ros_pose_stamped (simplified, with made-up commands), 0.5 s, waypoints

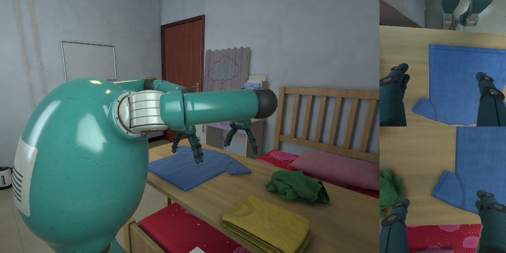R 545 -246 948, 0 0 -100, 5 100 0, 126, tips 0 -75 146, 12 74 147, -12 74 147. L 298 -132 952, 0 0 -100, 5 100 0, 126, tips 0 75 145, 12 -74 147, -12 -74 147. Base. Camera -298 -691 1273, 72 65 -24, 67 -74 1
right_pose: {position: {x: 0.5450, y: -0.2457, z: 0.9479}, orientation: {x: -0.024, y: -1.000, z: 0.000, w: 0.001}}
right_gripper: {position: 0.1261}
right_thumb: {thumb_x: 0.0000, thumb_y: -0.0749, thumb_z: 0.1456}
right_index: {index_x: 0.0115, index_y: 0.0736, index_z: 0.1467}
right_middle: {middle_x: -0.0115, middle_y: 0.0736, middle_z: 0.1467}
left_pose: {position: {x: 0.2981, y: -0.1321, z: 0.9523}, orientation: {x: -0.025, y: -1.000, z: 0.001, w: 0.001}}
left_gripper: {position: 0.1261}
left_thumb: {thumb_x: 0.0000, thumb_y: 0.0751, thumb_z: 0.1454}
left_index: {index_x: 0.0115, index_y: -0.0740, index_z: 0.1466}
left_middle: {middle_x: -0.0115, middle_y: -0.0740, middle_z: 0.1466}
base: {forward: 0.0000, left: 0.0000, turn_left: 0.000}

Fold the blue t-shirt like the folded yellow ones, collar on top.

right_pose: {position: {x: 0.5461, y: -0.2463, z: 0.9372}, orientation: {x: -0.024, y: -1.000, z: 0.000, w: 0.001}}
right_gripper: {position: 0.1027}
right_thumb: {thumb_x: 0.0000, thumb_y: -0.0596, thumb_z: 0.1455}
right_index: {index_x: 0.0115, index_y: 0.0570, index_z: 0.1467}
right_middle: {middle_x: -0.0115, middle_y: 0.0570, middle_z: 0.1467}
left_pose: {position: {x: 0.2967, y: -0.1349, z: 0.9417}, orientation: {x: -0.025, y: -1.000, z: 0.002, w: 0.001}}
left_gripper: {position: 0.1021}
left_thumb: {thumb_x: 0.0000, thumb_y: 0.0594, thumb_z: 0.1459}
left_index: {index_x: 0.0115, index_y: -0.0564, index_z: 0.1470}
left_middle: {middle_x: -0.0115, middle_y: -0.0564, middle_z: 0.1470}
base: {forward: -0.0001, left: -0.0002, turn_left: 0.000}
